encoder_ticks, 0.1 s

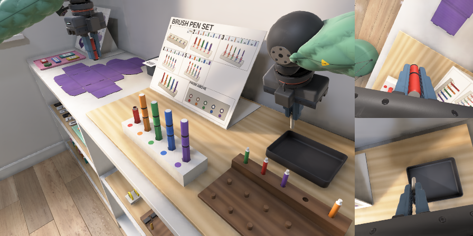R joints 109 31 -100 109 -100 83 -91, 778 -29 135, 41 -7 -91, -18 -98 0, 7. L joints 102 77 -79 105 98 -111 125, 654 571 219, 0 0 -100, 99 11 0, 17. Torso joints 485. Camera 277 -103 435, 62 55 -56, 63 -78 -6
3289,2404,910,3294,909,2996,1015,7,3206,2927,1146,3239,3164,790,3472,17,485

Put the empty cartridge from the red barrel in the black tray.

3282,2426,897,3304,872,2985,1014,0,3206,2927,1146,3239,3164,790,3471,11,485
